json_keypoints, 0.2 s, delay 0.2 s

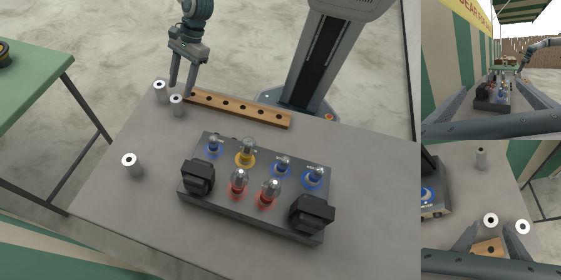R 582 -393 111, 40 -12 -91, -29 -96 0, 62. L 660 339 254, 32 -94 -7, -94 -33 11, 128. Base. Camera 1045 -39 701, -47 -25 -85, -44 90 -2
{"right": {"points": [534.8, -378.9, 220.2, 594.0, -354.3, 110.9, 570.6, -432.4, 111.1]}, "left": {"points": [621.5, 452.2, 262.1, 591.0, 314.5, 262.1, 729.7, 363.4, 245.2]}, "base": [0.0, 0.0, 0.000]}

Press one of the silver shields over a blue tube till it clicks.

{"right": {"points": [538.9, -379.6, 208.1, 598.9, -354.8, 99.3, 575.5, -433.0, 99.2]}, "left": {"points": [621.3, 452.3, 262.2, 590.9, 314.6, 262.2, 729.5, 363.5, 245.3]}}
